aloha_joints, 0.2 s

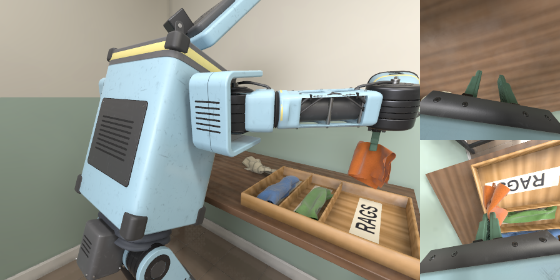R joints 114 61 -87 70 88 -91 -82, 562 -510 1068, 14 0 -99, -99 -2 -14, 3. L joints 110 54 -90 110 91 -91 27, 455 266 1010, 0 1 -100, 49 87 0, 36. Torso joints 469. Base. Camera -370 -532 1246, 74 64 -22, 66 -75 2
[1.921, 0.947, -1.578, 1.925, 1.593, -1.587, 0.464, 0.33, 1.991, 1.059, -1.513, 1.221, 1.543, -1.589, -1.425, 0.03, 0.469, 0.000, 0.000, 0.000]

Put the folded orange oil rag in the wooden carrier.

[1.920, 0.951, -1.578, 1.924, 1.593, -1.586, 0.459, 0.33, 1.992, 1.057, -1.513, 1.225, 1.542, -1.590, -1.420, 0.01, 0.469, 0.000, -0.017, 0.000]
